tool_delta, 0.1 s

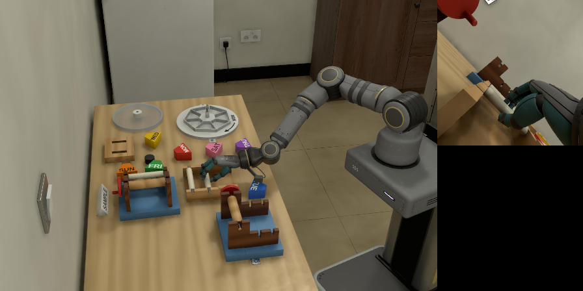R -36 1069 1385, -66 74 -9, -74 -67 -10, 14, tips 13 25 104, 20 52 105, 6 52 105. Base. Camera 1887, 0 56 83, 100 0 0

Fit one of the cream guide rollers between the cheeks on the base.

R500508491500500500486t501505499i500499500m500498499 B500500500
